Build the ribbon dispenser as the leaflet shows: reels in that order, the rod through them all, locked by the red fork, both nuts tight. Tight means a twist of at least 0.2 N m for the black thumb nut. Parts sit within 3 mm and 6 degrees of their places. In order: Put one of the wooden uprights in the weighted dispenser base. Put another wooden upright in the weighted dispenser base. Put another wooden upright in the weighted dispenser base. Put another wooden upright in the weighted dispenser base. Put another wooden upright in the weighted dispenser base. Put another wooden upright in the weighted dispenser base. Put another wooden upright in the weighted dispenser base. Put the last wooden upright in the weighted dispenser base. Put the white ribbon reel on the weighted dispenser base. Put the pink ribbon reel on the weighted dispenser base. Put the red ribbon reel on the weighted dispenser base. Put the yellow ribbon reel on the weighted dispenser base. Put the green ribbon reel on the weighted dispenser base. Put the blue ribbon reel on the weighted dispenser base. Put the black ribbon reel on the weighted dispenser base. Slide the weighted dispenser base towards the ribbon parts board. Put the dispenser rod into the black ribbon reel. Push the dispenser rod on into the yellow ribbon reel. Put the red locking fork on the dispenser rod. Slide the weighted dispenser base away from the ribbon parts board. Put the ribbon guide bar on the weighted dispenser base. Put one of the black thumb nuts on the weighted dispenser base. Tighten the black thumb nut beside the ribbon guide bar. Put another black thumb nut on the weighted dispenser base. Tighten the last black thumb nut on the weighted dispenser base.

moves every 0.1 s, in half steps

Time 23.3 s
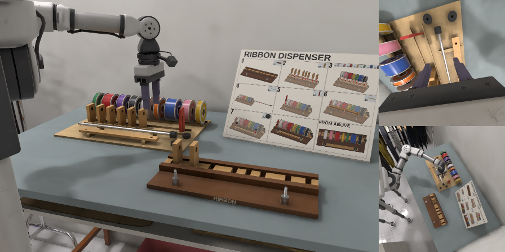C519 R469566494501600500466501406055e389498456

R450502589
R458508578
R470514559
R483522531
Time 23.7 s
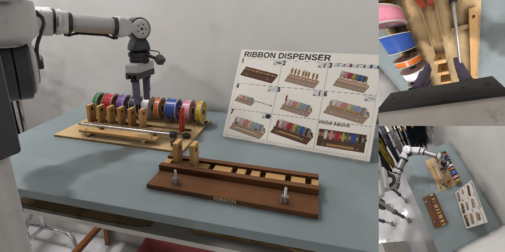C519 R460567511502600500466501406055e389501456

R495524507
R500516500
R502508499
R502504499
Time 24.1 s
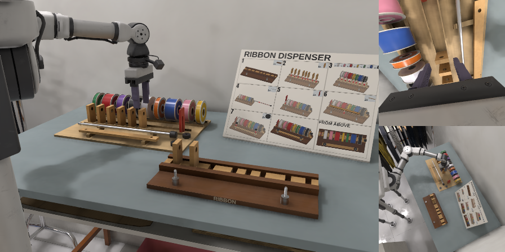C519 R460571512501600501466501406055e389503457

hold
R500502500
hold
hold
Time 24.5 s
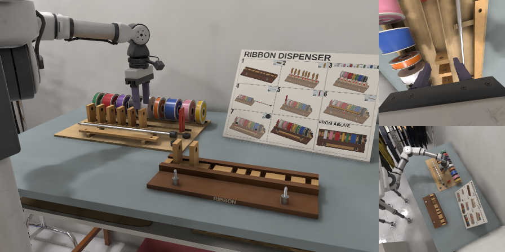C519 R460571512501600501466501406055e389503457

hold
R500512500498500501500
R500526500
R500538500
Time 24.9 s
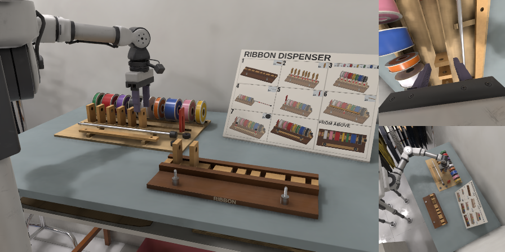C519 R460575512501600500466500406055e389505457

R500542500
R499538498
R499530498
R500516500
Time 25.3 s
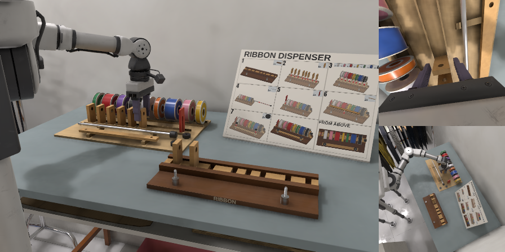C519 R460581512501600500466500406055e389509458

hold
hold
R500500500499500498473
hold
R500500500500500500500
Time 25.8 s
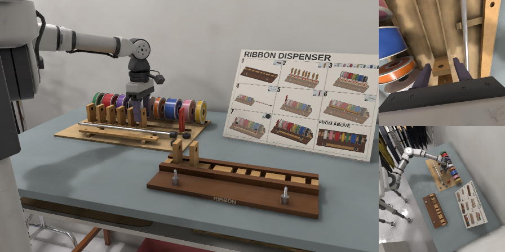C519 R460582512502600500466500406049e389509458

hold
hold
hold
R498496501
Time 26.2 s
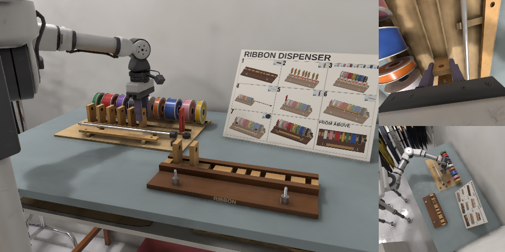C519 R460582512501600500466501406035e389509458

R498482501500500500504
R500462500
R502436499
R505416493
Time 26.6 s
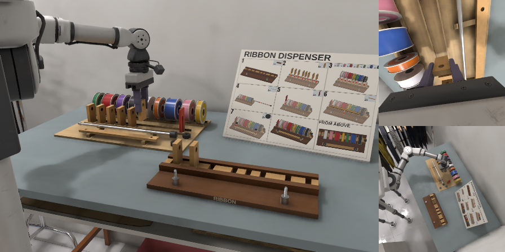C519 R460572512501600500466501406035e389505457

R517414474
R532428449
R546456429
R554482415
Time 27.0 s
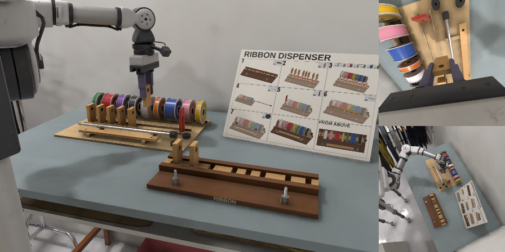C519 R467559500501600500466501406035e389496455

R558498410
R558500410
R558498410
R558498410
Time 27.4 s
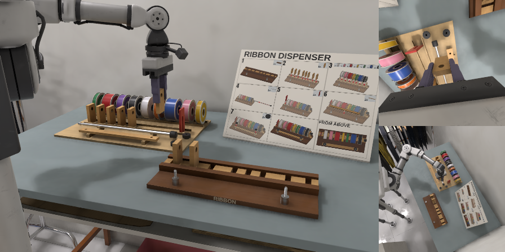C519 R478559483501600500466501406035e393493456

R558500410
R557500408500500500500
R557500408
R558500410
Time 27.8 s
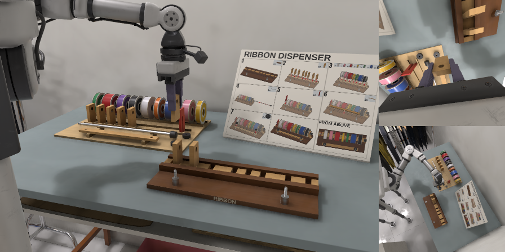C519 R491559463501600500466501406035e402490458

R558500410
R557498411
R557498411502500499500
R557502411e574516515
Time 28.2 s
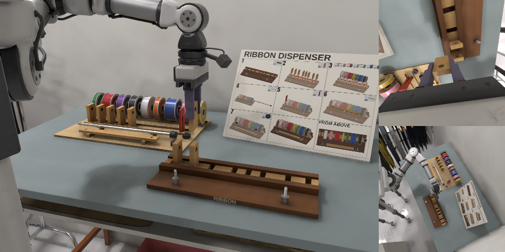C519 R505559441501600501466501406035e416487460

R554518415e577542520
R547536426
R532554449
R516564472
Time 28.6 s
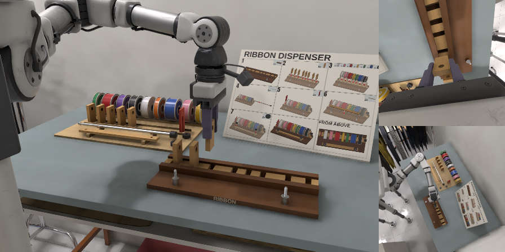C519 R513568428501600501466501406035e431494463

R506554490
R502536499
R500520500
R498512501
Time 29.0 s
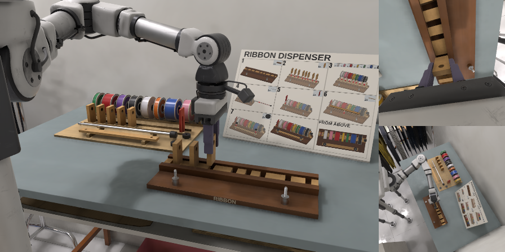C519 R514575427501600501466501406035e434498464

hold
R500502500
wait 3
R500502500
R500506500
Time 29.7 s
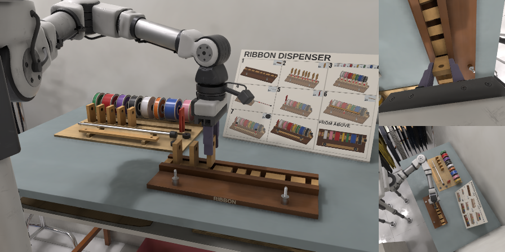C519 R514576427501600501466501406035e434499464

R500510500
R500512500
R500510500
R502510499
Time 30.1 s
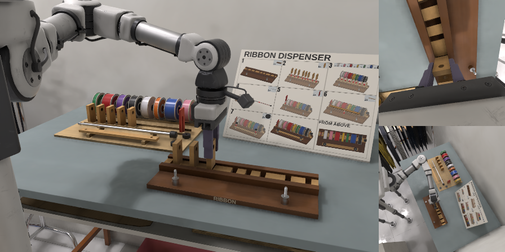C519 R514578427501600501466501406035e434500464

R502510499
R500510500
R500510500
R500512500
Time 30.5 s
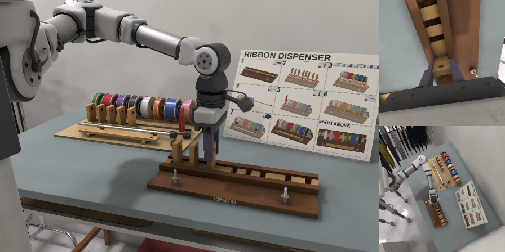C519 R514580427501600501466501406035e435501464

R500508500
R500504500
hold
hold
R500500500
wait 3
R500500500500500500520
hold
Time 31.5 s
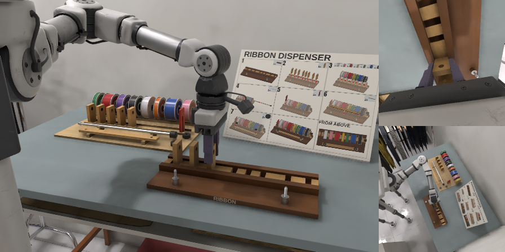C519 R514581427501600501466501406036e435501465

hold
hold
hold
hold
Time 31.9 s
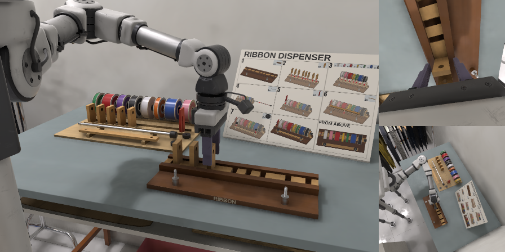C519 R514581427501600501466501406055e435501465

R500494500
R500478500
R496456505
R489432516
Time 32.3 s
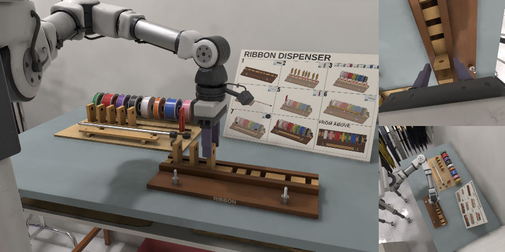C519 R513575428501600501466501406055e434499464

R476428535
R458454562
R441482581
R434496590
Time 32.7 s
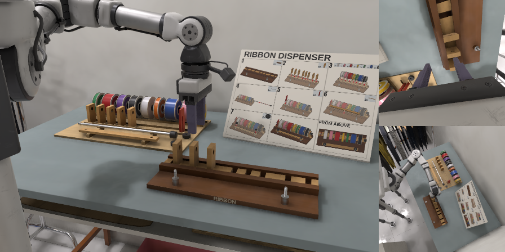C519 R505566439501600501466501406055e419494463

R434498592
R434500592
R434500590498500501500
R434500590
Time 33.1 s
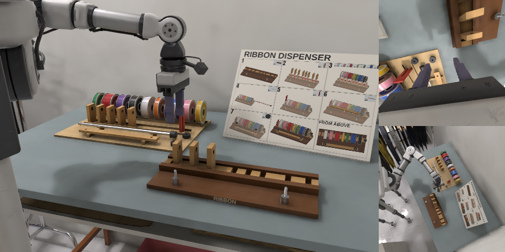C519 R491566459501600500466501406055e401496460

R434500590
R435502591
R435500591
R434500590
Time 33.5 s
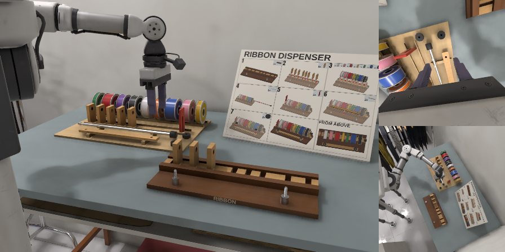C519 R475565481501600500466500406055e390498456

R434500590
R435500591
R435500591
R434500590500498500500
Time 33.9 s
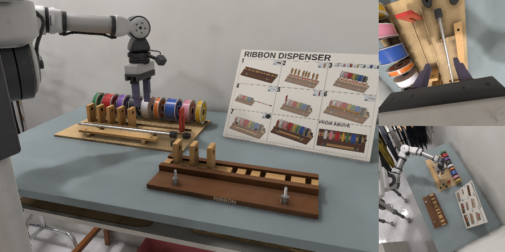C519 R461565500501600500466500406055e384500454

R437502586
R443504580
R456512563
R477522532
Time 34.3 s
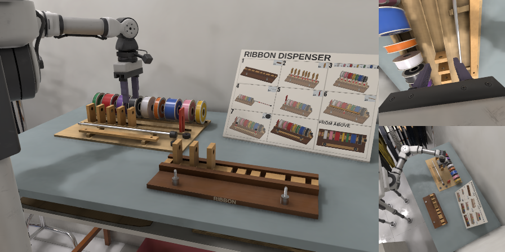C519 R450566515502600500467500406055e384503454

R494526510
R501518502
R500510500
hold
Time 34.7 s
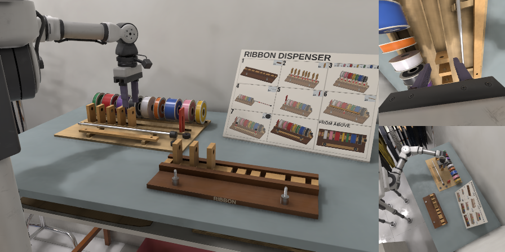C519 R450571516501600500467501406055e384505455

R500502500
R502502499
hold
hold
hold
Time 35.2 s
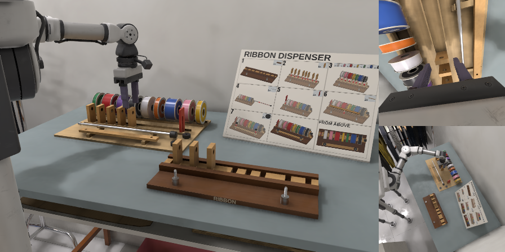C519 R450571516501600500467501406055e384505455

R500512500500502500500
R499526498
R501538497
R502542499
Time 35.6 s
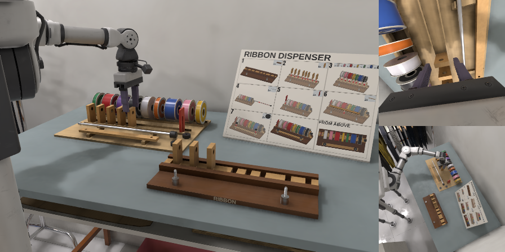C519 R450576516501600500466501406055e384508455

R502540499500502500500
R500532500
R500516500
R500506500
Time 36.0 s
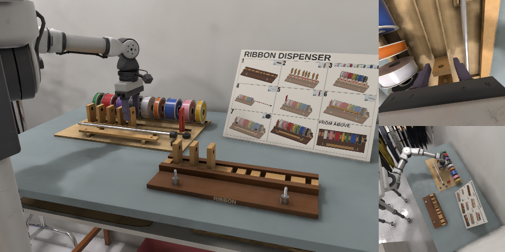C519 R450582516501600500465501406055e384511455

hold
R500500500500500500474
hold
hold
hold
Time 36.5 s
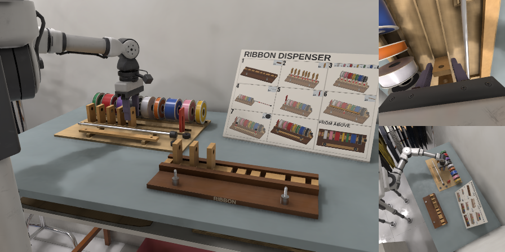C519 R450582516501600500465501406039e384511455

hold
hold
R500490500
R500472500500500500493
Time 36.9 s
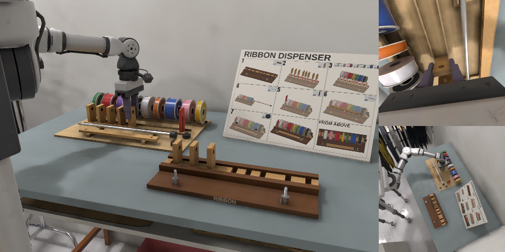C519 R450581516501600500465501406035e384511455

R499446498500500500504e494478494
R501418497e496466493
R514408485
R536418458
